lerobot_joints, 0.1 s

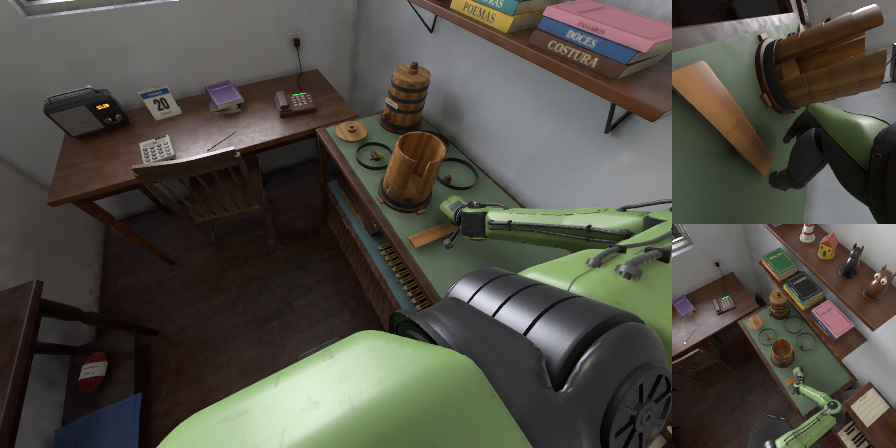R joints -46 80 106 -46 59, 342 -558 854, -7 -56 -82, 100 -6 -4, 33, tips 14 14 124, 15 80 125, 7 44 74, -10 40 66. Torso joints 741. Base. Camera 114 -29 1483, 50 -22 -84, -41 -91 0
{"j1.pos": -45.9, "j2.pos": 80.3, "j3.pos": 106.2, "j4.pos": -45.8, "j5.pos": 59.4, "grip.pos": 34, "thumb_x.pos": 14.5, "thumb_y.pos": 13.9, "thumb_z.pos": 124.1, "index_x.pos": 14.8, "index_y.pos": 79.9, "index_z.pos": 125.2, "middle_x.pos": 6.5, "middle_y.pos": 43.6, "middle_z.pos": 74.3, "ring_x.pos": -10.0, "ring_y.pos": 40.4, "ring_z.pos": 66.2, "t1.pos": 740.8, "forward.pos": 0.0, "left.pos": 0.0, "turn_left.pos": 0.0}

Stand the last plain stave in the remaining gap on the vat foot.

{"j1.pos": -49.9, "j2.pos": 86.0, "j3.pos": 107.2, "j4.pos": -46.5, "j5.pos": 66.1, "grip.pos": 34, "thumb_x.pos": 14.6, "thumb_y.pos": 13.9, "thumb_z.pos": 124.1, "index_x.pos": 14.9, "index_y.pos": 79.6, "index_z.pos": 125.1, "middle_x.pos": 6.6, "middle_y.pos": 43.4, "middle_z.pos": 73.7, "ring_x.pos": -10.0, "ring_y.pos": 40.4, "ring_z.pos": 66.3, "t1.pos": 725.3, "forward.pos": 0.2, "left.pos": 0.0, "turn_left.pos": 0.0}
